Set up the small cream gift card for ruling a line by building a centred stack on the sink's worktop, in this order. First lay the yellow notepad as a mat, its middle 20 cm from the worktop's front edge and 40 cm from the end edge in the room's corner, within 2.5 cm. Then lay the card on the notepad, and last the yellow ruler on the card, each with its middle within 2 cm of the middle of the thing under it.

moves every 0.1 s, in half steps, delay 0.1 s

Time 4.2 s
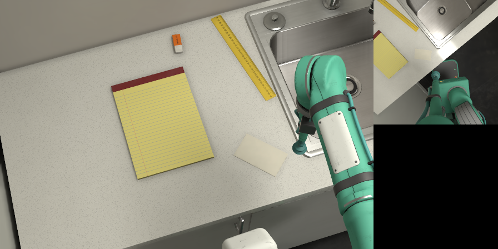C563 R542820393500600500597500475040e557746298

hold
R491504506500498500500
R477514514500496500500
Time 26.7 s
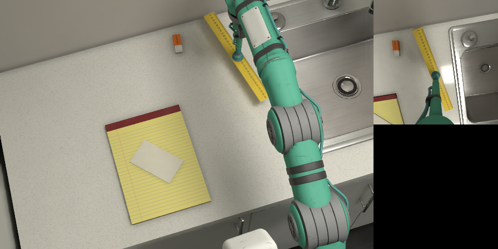C563 R513874487500600502596499528000e536793393

R446496428
R439498420497500501500
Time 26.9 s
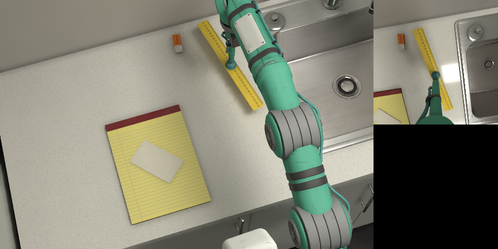C563 R508873479500600502596499528000e534786388

R437500416
R438500414
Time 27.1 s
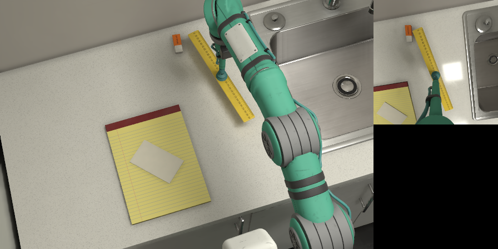C563 R499873468500600502596499528000e531778378

R437498416
R439498417
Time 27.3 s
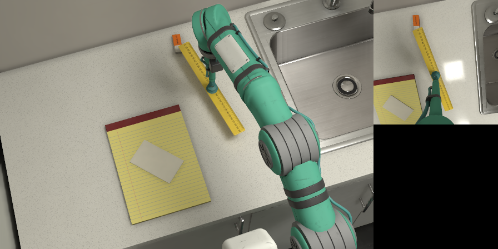C563 R493873461500600502596499528000e530775375

R439500417497500501500
R437500416
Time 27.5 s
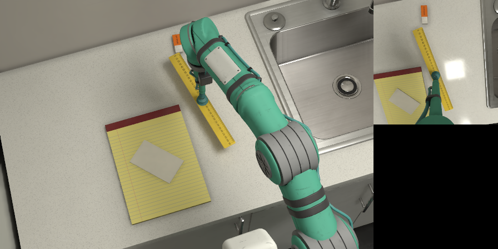C563 R486873451500600502596499528000e528771368

R437500416
R439500417497500501500
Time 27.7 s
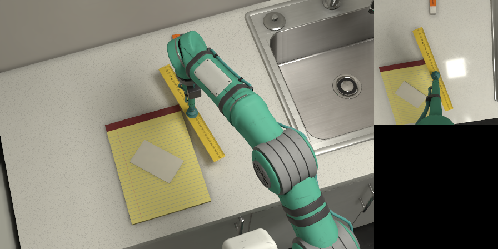C563 R479873442500600502596500528000e526768363

R439498417
R439502417
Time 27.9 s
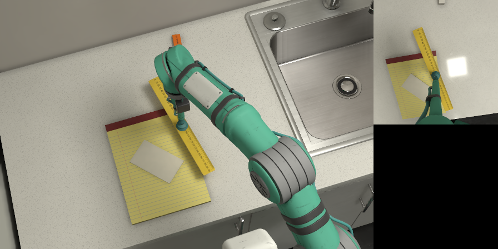C563 R470873430500600501596500528000e523765355

R439508420
R444516427497500501500
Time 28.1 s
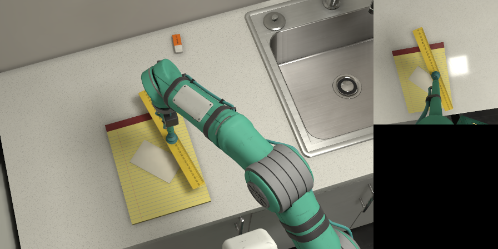C563 R465874423500600501596499528000e522764353

R458522446
R475520468
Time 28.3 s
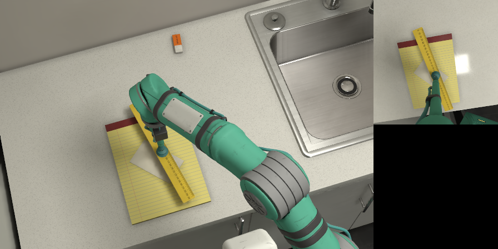C563 R459876416500600501596499527000e520764350

R490512486
hold
